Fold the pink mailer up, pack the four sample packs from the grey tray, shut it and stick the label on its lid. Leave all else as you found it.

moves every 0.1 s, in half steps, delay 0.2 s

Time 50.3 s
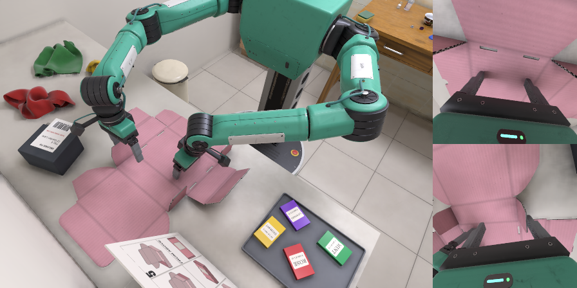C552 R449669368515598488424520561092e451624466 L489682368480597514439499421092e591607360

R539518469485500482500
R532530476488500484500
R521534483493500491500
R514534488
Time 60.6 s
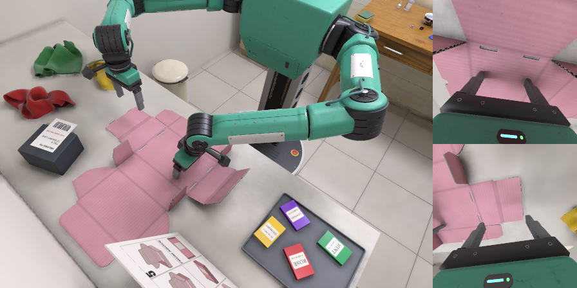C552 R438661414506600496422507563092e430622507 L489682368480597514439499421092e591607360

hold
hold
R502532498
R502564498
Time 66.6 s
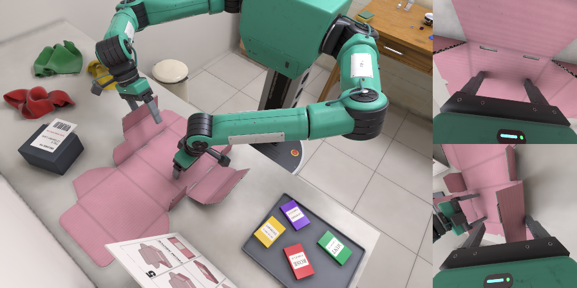C552 R459657395535589472430545556092e432631500 L489682368481597514439500421092e591607360

R504484567524500528500
R526498573519500523500
R540506571513500518500
R546516570512500514500
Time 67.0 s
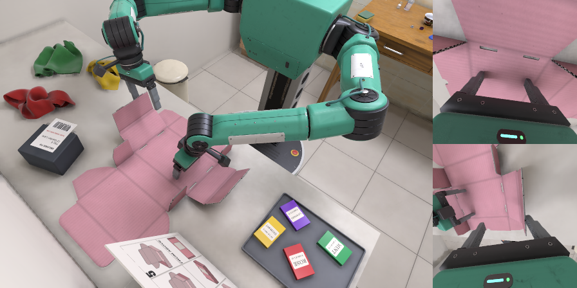C552 R459653408516598487424521561092e431622503 L489682368480597514439499421092e591607360

R546526561512500512500
R534536541509500509500e497500508
R521540519505500505500e500506502 Le496516499
R511526508504500503500e500508498
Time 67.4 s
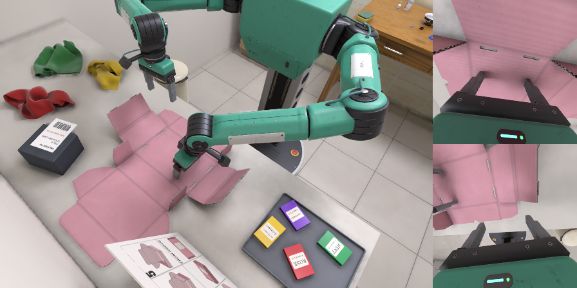C552 R468658420506600494422509562092e429622507 L489682368480597514439499421092e591607360

Re500504498
hold
hold
R500534500
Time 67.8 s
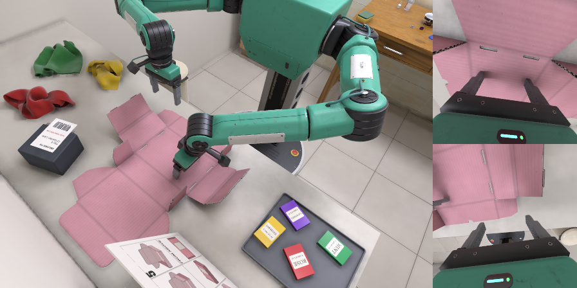C552 R470661422505600495422507562092e430623507 L489682368480597514439499421092e591608360

R500566498
R500578498500502500500
R500574500
R502560500
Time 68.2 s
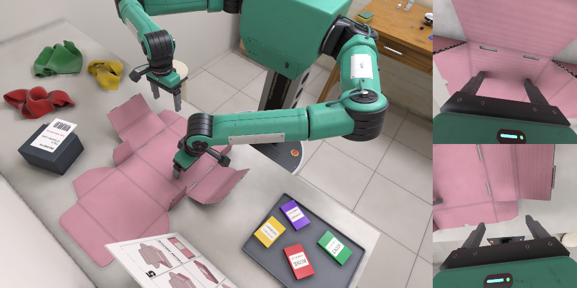C552 R470672421505600496422507563092e430628508 L489682368480597514439499421092e591608360

R505542497
R507526495
R507514493
R512504490
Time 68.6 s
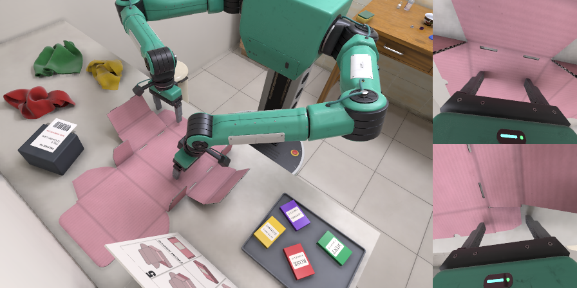C552 R471683421505600496423507563092e430633508 L489682368480597514439499421092e591608360

R516500488
R511494492
R509484493
R509472491
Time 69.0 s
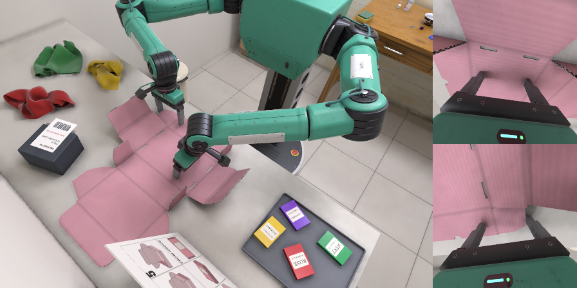C552 R472683420504600496423506563093e431633505 L490682368481597514439499421092e591608360

R514464490
R518460487
R518466487
R502492498
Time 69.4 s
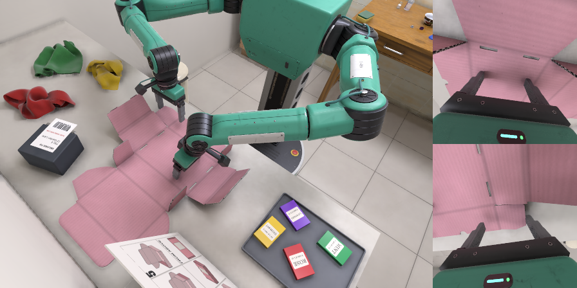C552 R473676419504600496423505563093e431630503 L490682368481597514439499421092e591608360

R484522512
R482540513
R491542507
R505524497498500498500
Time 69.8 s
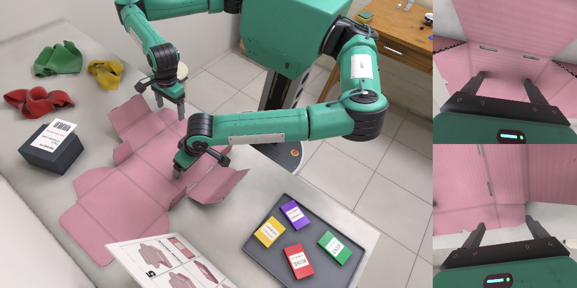C552 R472679420505600496423506563092e430632506 L490682368480597514439499421092e591608360

R514500490499500496500
R516476488497500495500
R520460485493500493500
R527456480493500491500
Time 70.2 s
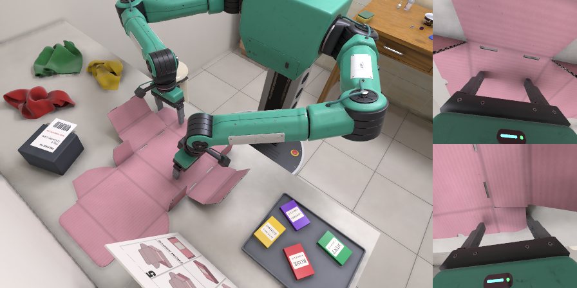C552 R473680419507600495423509563093e431633506 L490682368481597514439499421092e591608360

R534458475493498491500
R537464471493498491500
R536472473493500491500
R534480475493500493500
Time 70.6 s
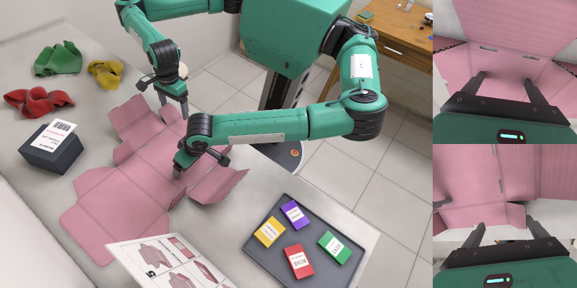C552 R479671414512599490423516562092e432631502 L490682368481597514439499421092e591608360

R534486473495500495500
R537494469492500489500e509504477
R541502466486500484500
R537518469485500482500
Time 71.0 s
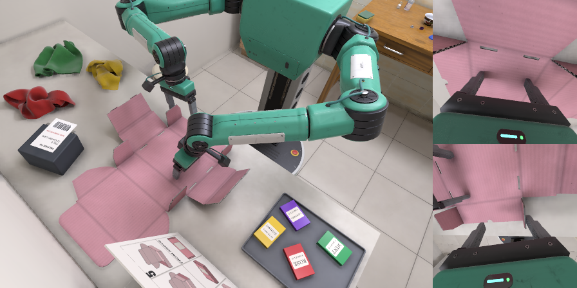C552 R487668408519597485425524561092e433631496 L490682368480597515439499421092e591607360

R532530476486500484500
R523534483
R516532488497500495500
R507522493
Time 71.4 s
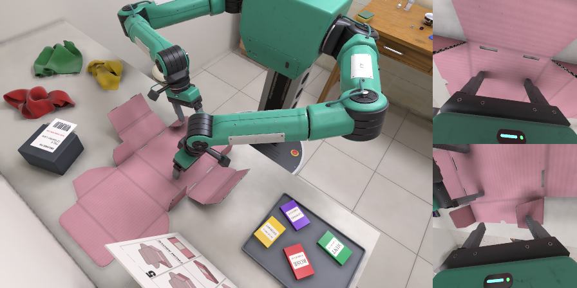C552 R493673403528593477428537559092e435637495 L490682368480597514439499421092e591607360

R500508500502500500500
R484478514507500507500
R468454528510500514500
R454462540509502522500
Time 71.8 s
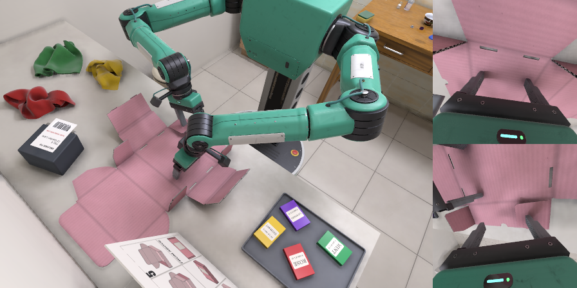C552 R493674403527594479427535559092e435637495 L490682368480597515439499421092e591607360

R447488545504504527500
R452510537485508534500
R463518529466510541500
R472520524457510546500
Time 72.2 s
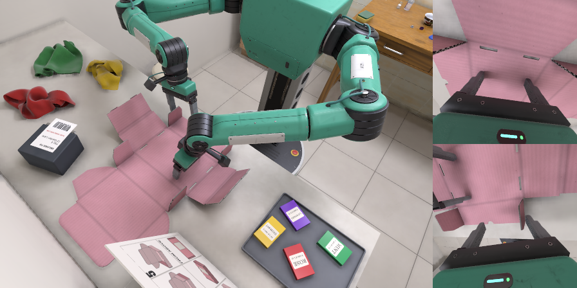C552 R482671411507597477424520562092e431631502 L490682368480597515439499421092e591607360

R476518523455512544500
R481514519462510537500
R485512516472506528500
R491506509484504516500
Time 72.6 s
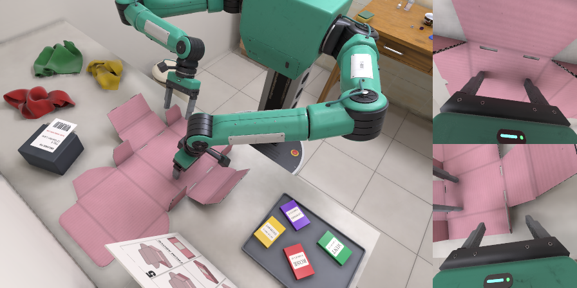C552 R477675417474582449423515562092e429634513 L490682368480597514439499421092e591607360

hold
hold
hold
R500498498500500500460
R500500500500500500460
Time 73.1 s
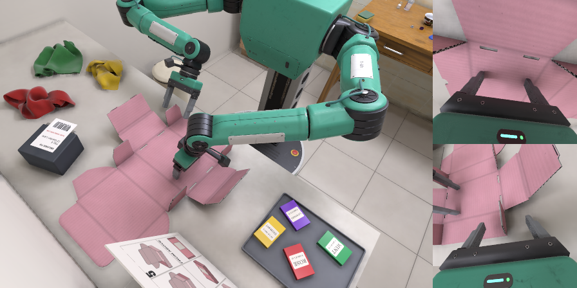C552 R476675418468576443423514563092e429635515 L490682368480597514439499421092e591607360

R502500500500500500460
R502500500500500500460
R500500500500500500461
hold
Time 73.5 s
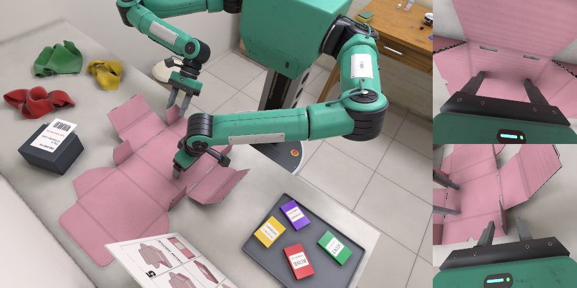C552 R476675418468576443423514563029e429635515 L490682368481597514439499421092e591607360

hold
hold
R496498497509500495500
R493492493520500485500
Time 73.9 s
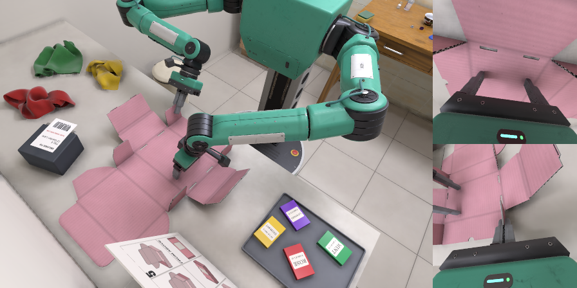C552 R476675418468576443423514562002e429635515 L490682368480597514439499421092e591607360

R490490488534500475500
R486488484545500466500
R483488479553500459500
R479490477555500458500
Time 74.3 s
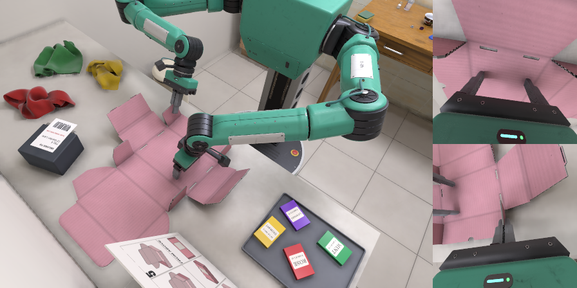C552 R474673416484592464426513566002e429630510 L489682368480597514439499421092e591608360

R479494475555500456500 L502500502498502498500
R480500473555502456500 L500462500494504497500
R481506475555502460500 L498422498492504497500e494450511
R487510480550500463500e536486420 L500402500492502497500
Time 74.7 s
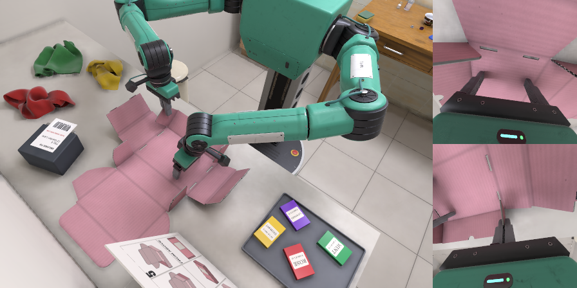C552 R470670410518598505430510570002e433628496 L489679367482597513438499421092e591605360

R492512487534500475500e529478442 L512416514486502498500
R497510495514500490500e514490476 L533444537478500499500
R502510502 L548464556472498500500
L555480565469498502500
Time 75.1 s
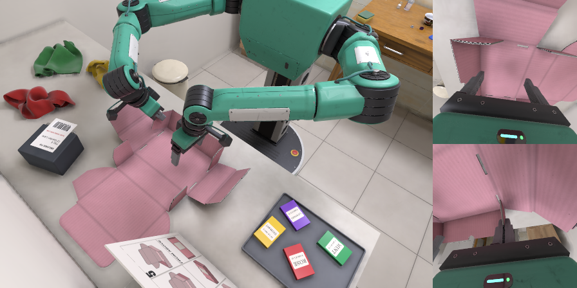C552 R467670407538588530431505572002e439624484 L492662371483599502438491422092e593591363

L550500560469496504500
L541528549471496506500
L528546532477498507500
L514554516485500508500
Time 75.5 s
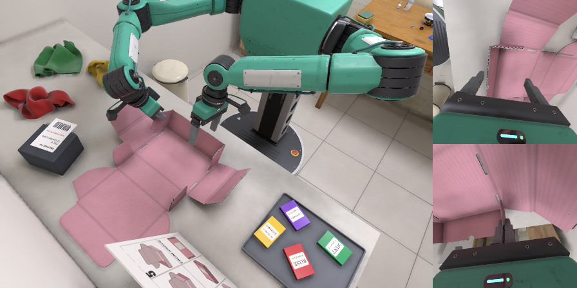C552 R467670407537588529431506572002e439624484 L503662383480596478440471425092e597580366

L503542505491500507500
L500518500
L502504500
hold
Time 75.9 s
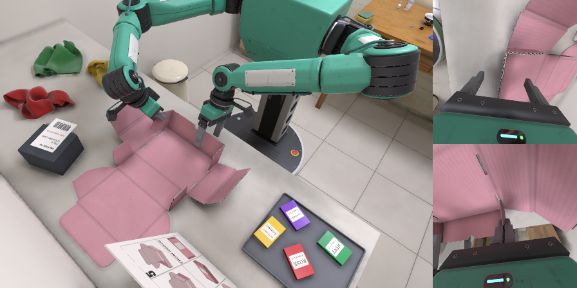C552 R467670407538588529431506572002e439624484 L504671385476593471442462428092e595581366

hold
L500498500500500500460
L500498500500500500460
L500498502500500500460
L502498502500500500460
